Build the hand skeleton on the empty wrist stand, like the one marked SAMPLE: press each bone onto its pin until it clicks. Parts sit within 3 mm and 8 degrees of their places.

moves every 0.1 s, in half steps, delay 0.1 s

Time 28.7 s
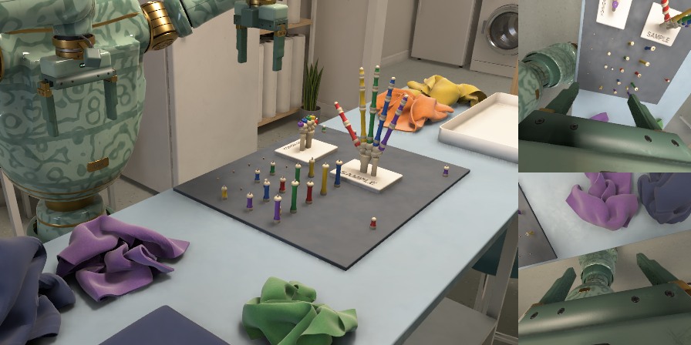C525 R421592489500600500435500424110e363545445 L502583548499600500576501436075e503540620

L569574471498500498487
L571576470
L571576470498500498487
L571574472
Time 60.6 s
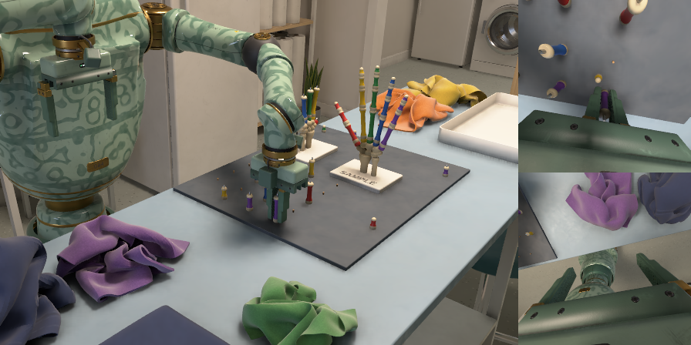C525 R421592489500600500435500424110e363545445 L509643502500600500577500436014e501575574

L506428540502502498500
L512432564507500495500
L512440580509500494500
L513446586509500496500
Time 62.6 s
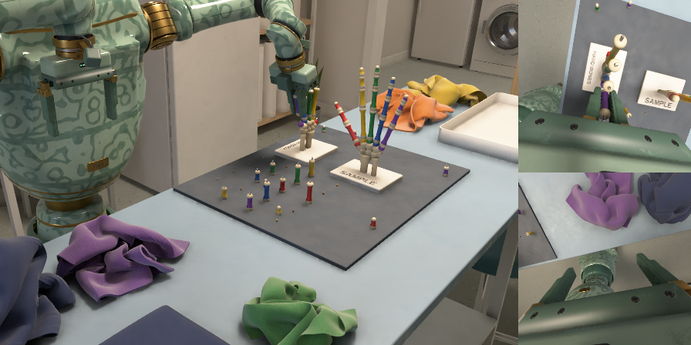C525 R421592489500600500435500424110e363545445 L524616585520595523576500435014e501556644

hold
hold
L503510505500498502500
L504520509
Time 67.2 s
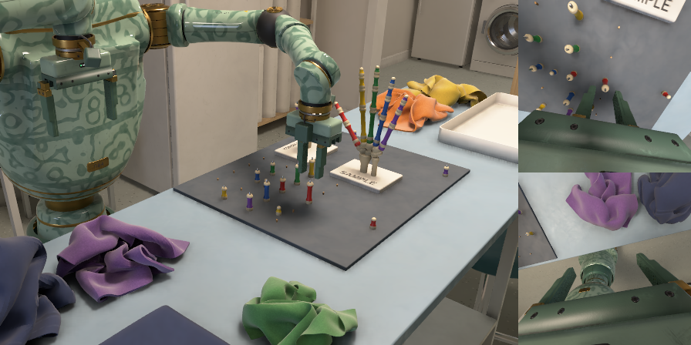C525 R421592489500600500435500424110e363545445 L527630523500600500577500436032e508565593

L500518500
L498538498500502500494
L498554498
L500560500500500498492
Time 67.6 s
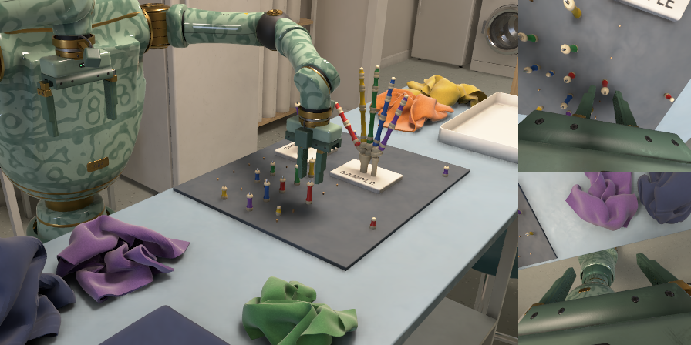C525 R421592489500600500435500424110e363545445 L527636523500600500576500435026e507569592

L500550500
L500532500498500500500
L500516502
hold
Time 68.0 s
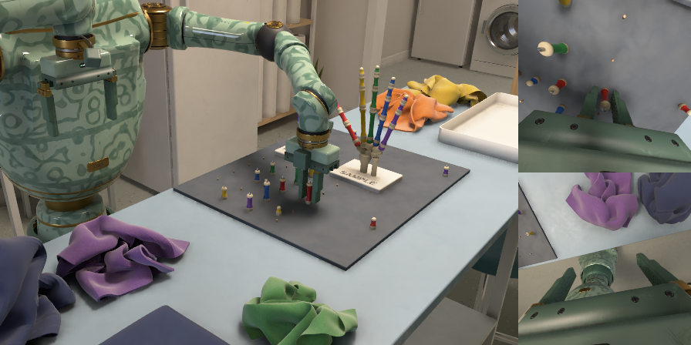C525 R421592489500600500435500424110e363545445 L527646523500600500576500435024e507574591

hold
hold
L500498500500500500475
hold
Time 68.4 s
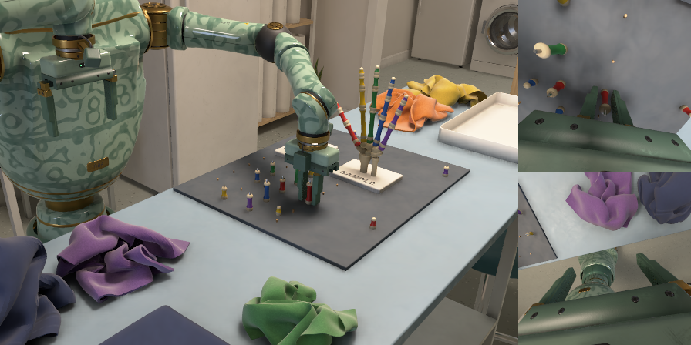C525 R421592489500600500435500424110e363545445 L527646523500600500576500435014e507574591

hold
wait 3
L498480502
L498460502
L498432500
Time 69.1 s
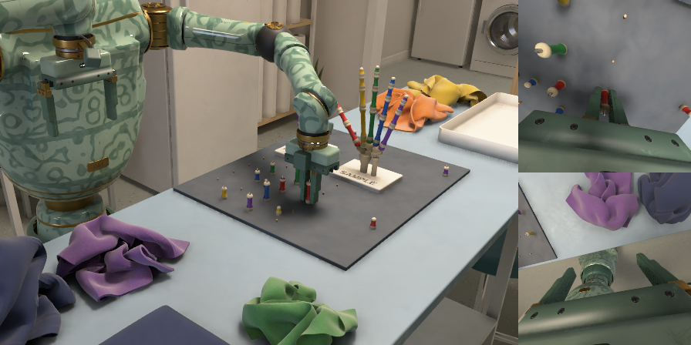C525 R421592489500600500435500424110e363545445 L527643523500600500576500435014e507572592

L498412500497500504500
L498400500
L499396504497500504500
L501394515495500505500
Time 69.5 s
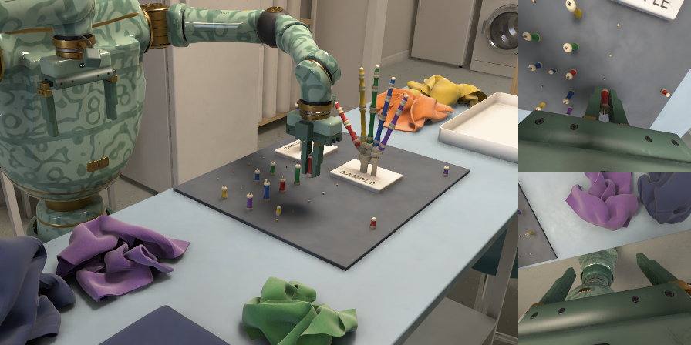C525 R421592489500600500435500424110e363545445 L527624523499600498576499435014e508561595

L505400527495500505500
L508412549492500509500
L513424566489500512500
L517436579487500512500
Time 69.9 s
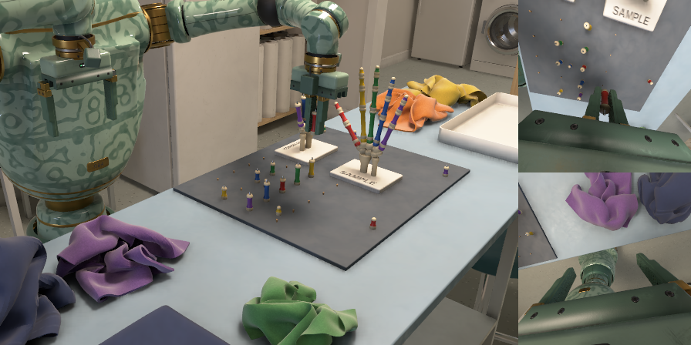C525 R421592489500600500435500424110e363545445 L528603531494599492576500435014e508552606

L519446588487500512500
L518454591487500512500
L520458594487500512500
L521470596487500512500
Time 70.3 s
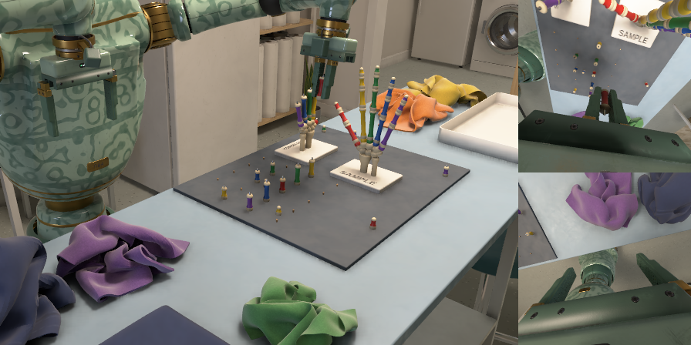C525 R421592489500600500435500424110e363545445 L532591550485597481576499435014e506551626

L523482599489500512500
L522496600489500514500
L520512600487500514500
L521526598487500512500
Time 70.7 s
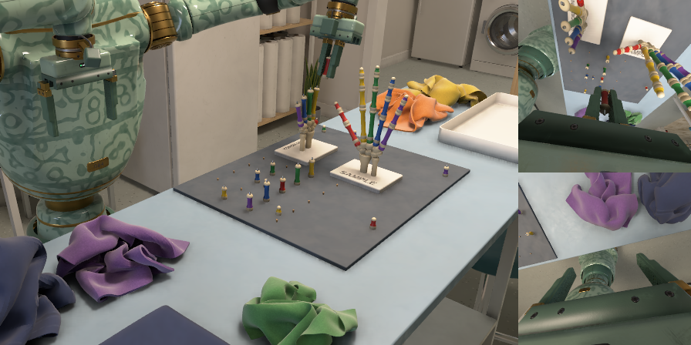C525 R421592489500600500435500424110e363545445 L537588571476593471576500436014e502555642

L522536594487500512500
L520546590489500512500
L519552588490500510500
L516556583488500510500
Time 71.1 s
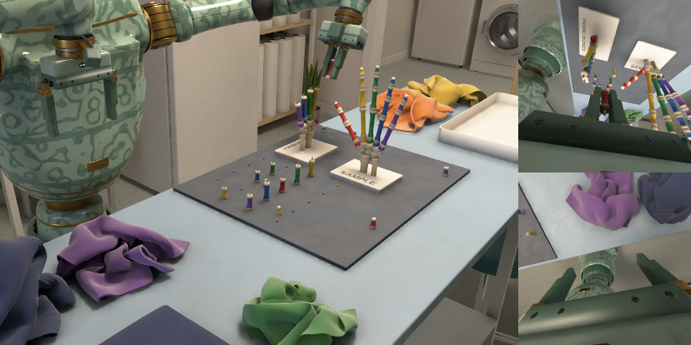C525 R421592489500600500435500424110e363545445 L542597591468587462577500436014e498562652

L511562578488500510500
L499574553488500510500
L487582526488500510500
L479568502492500509500
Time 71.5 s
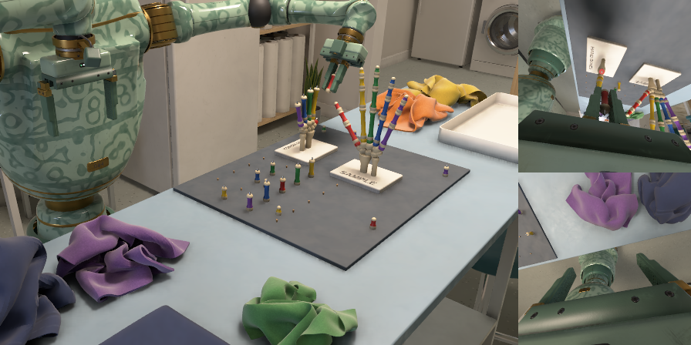C525 R421592489500600500435500424110e363545445 L542614605460579453576500436014e495568656

L480544488495500505500
L488520489
L495504497
hold
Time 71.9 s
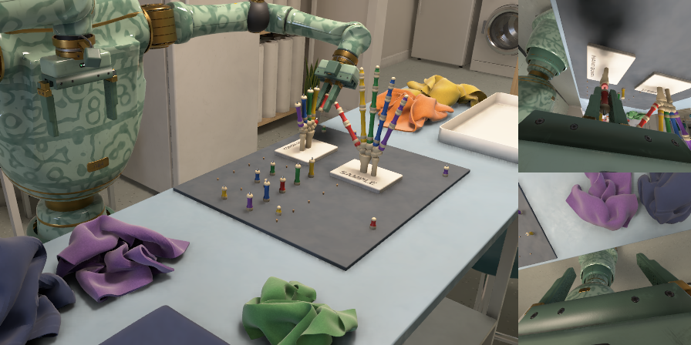C525 R421592489500600500435500424110e363545445 L539621603459577451576500435014e494569657

hold
hold
L499498496
L496498491498500502500
L492506488
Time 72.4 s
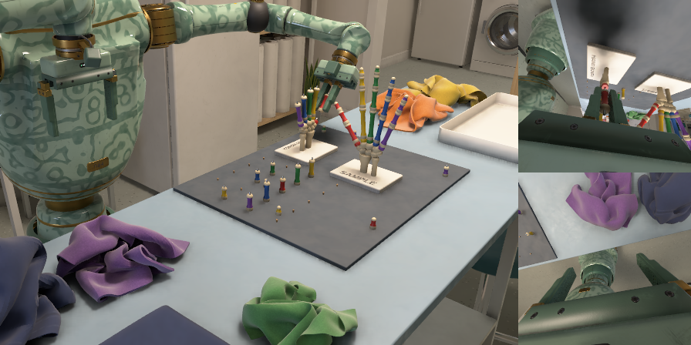C525 R421592489500600500435500424110e363545445 L539620603459576451576500436014e495569657

L490512490
L490514490
L492514490
L492514490
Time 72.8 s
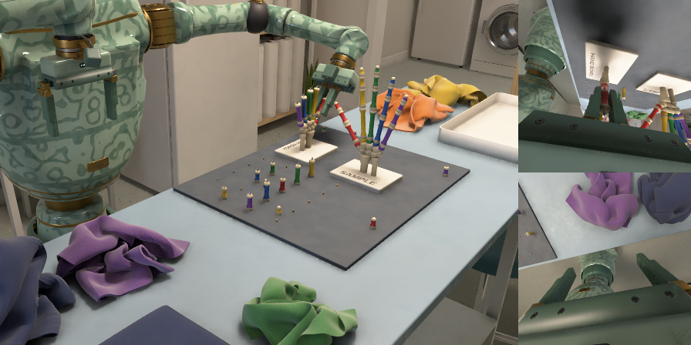C525 R421592489500600500435500424110e363545445 L537623600458576450576500435014e494570657

L491514492
L493508494
hold
hold
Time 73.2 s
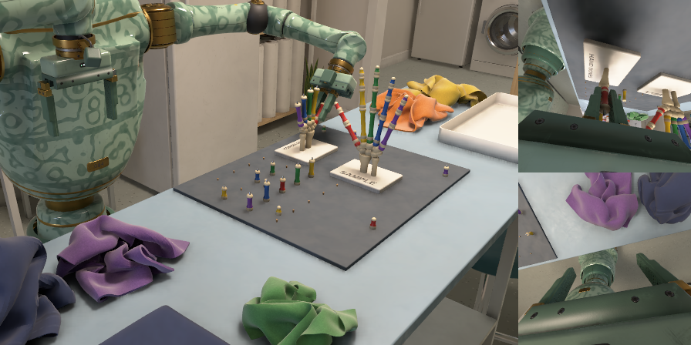C525 R421592489500600500435500424110e363545445 L536625599458576450576500435014e494570657

L500498500
hold
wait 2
L498498500500500500518
hold
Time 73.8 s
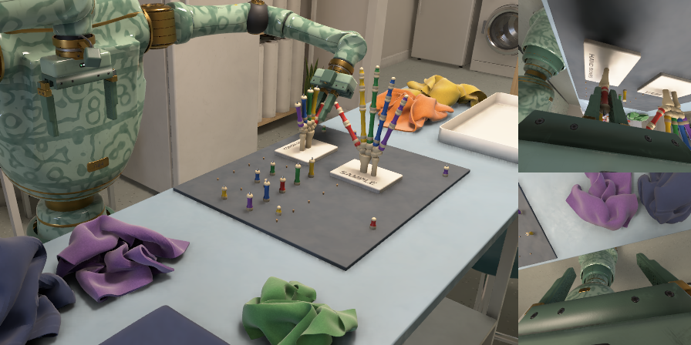C525 R421592489500600500435500424110e363545445 L536625599458576451576500435014e495570657

hold
hold
L503496505500498498522
L508486510
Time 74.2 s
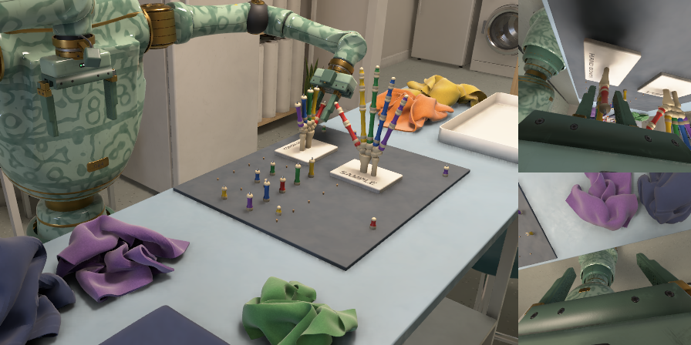C525 R421592489500600500435500424110e363545445 L536625599458576451576500435047e494570657

L514468519
L526444532503500496500
L531424529507500493500
L523412507514502491500
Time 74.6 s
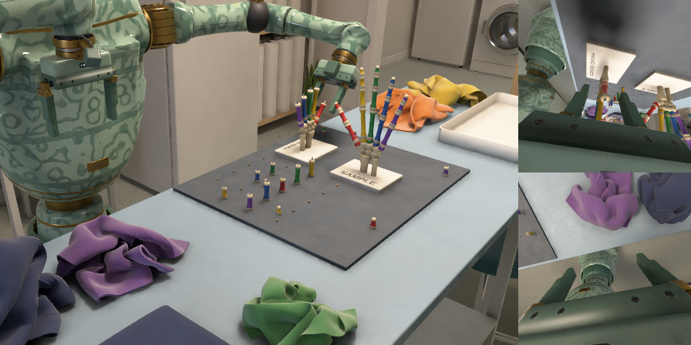C525 R421592489500600500435500424110e363545445 L541616605460578451577499436054e495568657

L509410477517502487500
L492420449517500485500
L481432433520500484500
L477438424520500484500
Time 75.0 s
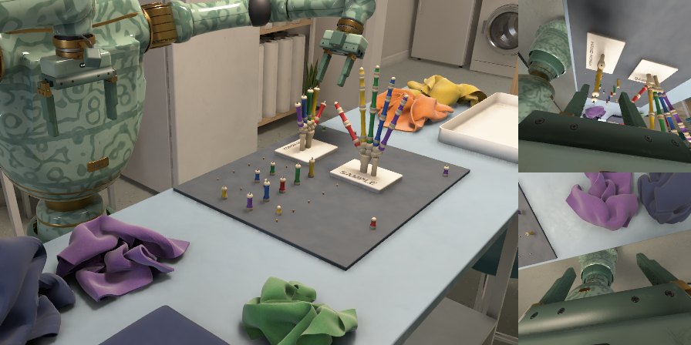C525 R421592489500600500435500424110e363545445 L542598598468587462577500436054e497563653

L476446418518500483495
L473456413520500484500e518464453
L471468410520500484491e519460445
L470480408520500482500
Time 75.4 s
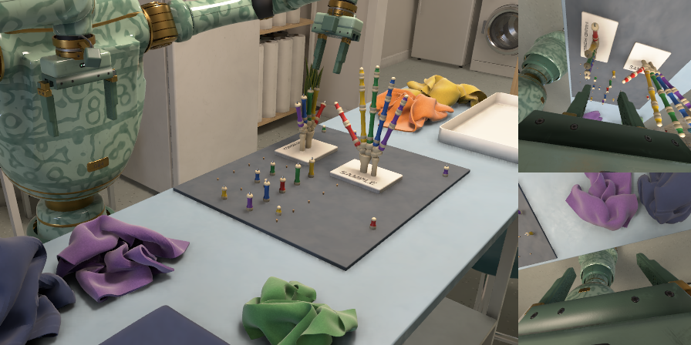C525 R421592489500600500435500424110e363545445 L537587579480595477577500436040e501555643

L471498410522500480492
L474522415522500480500
L477548430518500483500
L484576456510500490500
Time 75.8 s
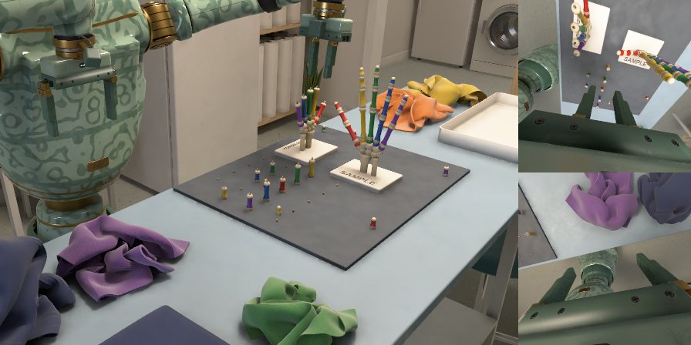C525 R421592489500600500435500424110e363545445 L531590560495600494577500436032e506551628

L492596478505500495500
L497604493
L500604500500500498500
L501604504502500498500
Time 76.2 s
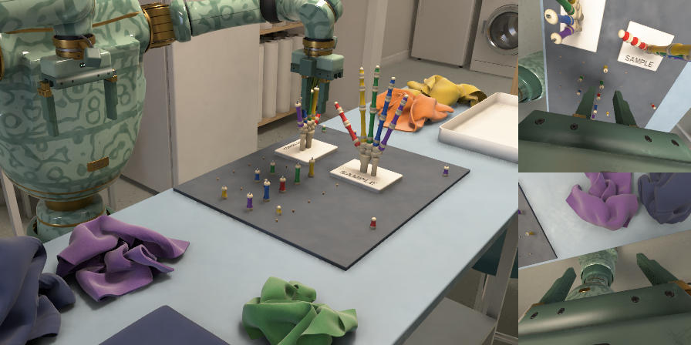C525 R421592489500600500435500424110e363545445 L529611555499600499577500436032e508561626

L501594504502500498500
L500572502
L500546502500500498500
L500520502
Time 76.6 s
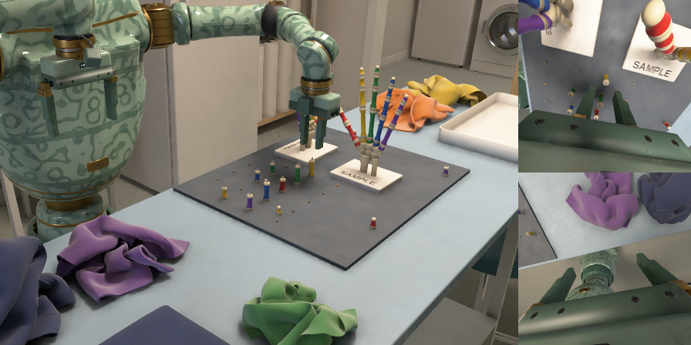C525 R421592489500600500435500424110e363545445 L530629556499600500577501436032e508568625

hold
hold
hold
hold
L502518502498502500500
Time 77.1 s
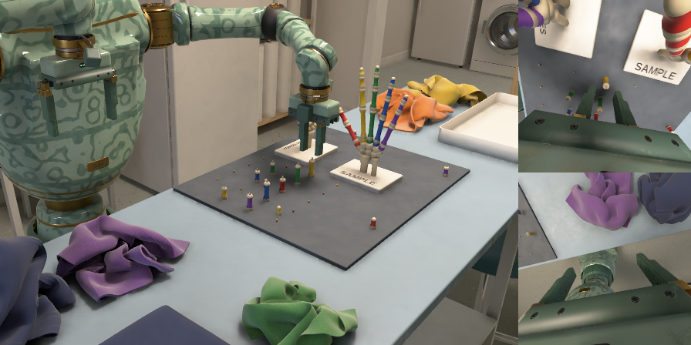C525 R421592489500600500435500424110e363545445 L530631556500600500577500436032e508568625

L503538505498502500494
L503552505
L502556500500500500497
L500546500
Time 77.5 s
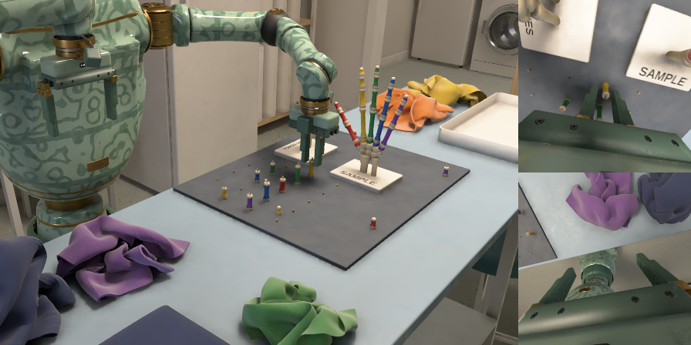C525 R421592489500600500435500424110e363545445 L530642556500600500576500435025e508573625

L500530500
L498514500
L498504500
hold
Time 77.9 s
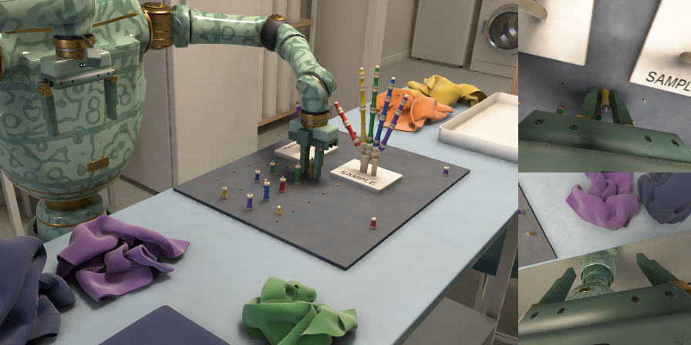C525 R421592489500600500435500424110e363545445 L530646556500600500576500435025e508575624

L500498502500500500475
hold
hold
hold
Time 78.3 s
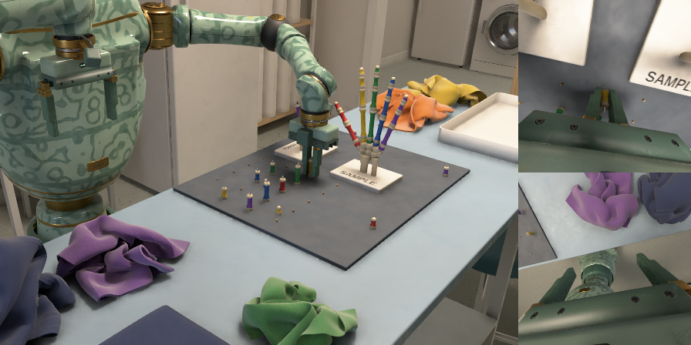C525 R421592489500600500435500424110e363545445 L530646556500600500576500435014e508575624

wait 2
L498482502
L498462502
L498434500
L500412500
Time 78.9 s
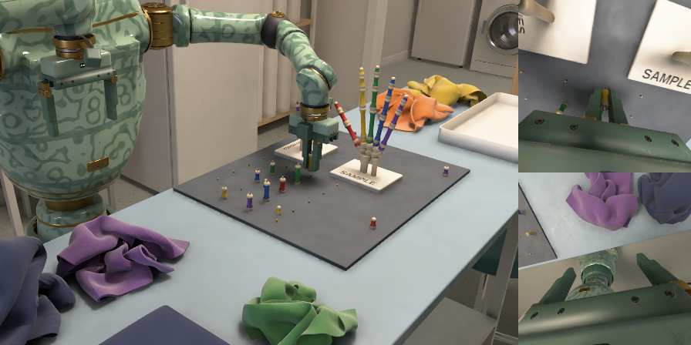C525 R421592489500600500435500424110e363545445 L530635556500600500576500435014e508571625

L500402500
L497398504500500502500
L493400515
L490406531498500502500
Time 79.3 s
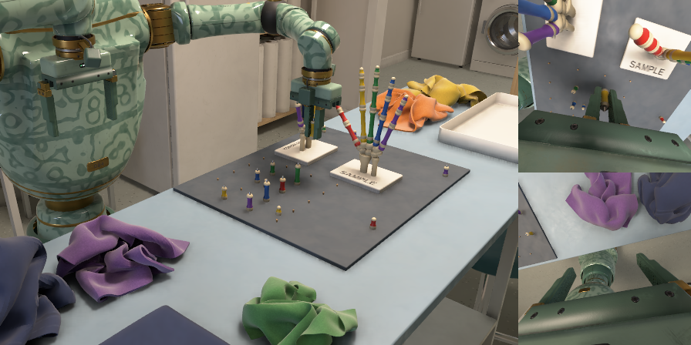C525 R421592489500600500435500424110e363545445 L530616558500600499576500435014e507562628

L483426556
L476446577497500504500
L473464591497500505500
L476474597497500505500
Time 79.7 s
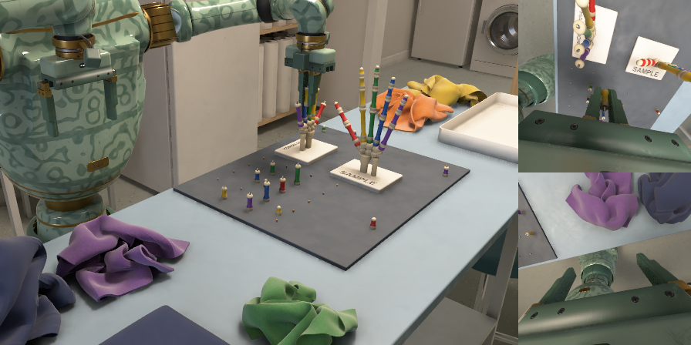C525 R421592489500600500435500424110e363545445 L524602575498600495576499435014e502559643

L490476598497500505500
L508476593494500507500
L537474581494500509500
L558474565494500509500
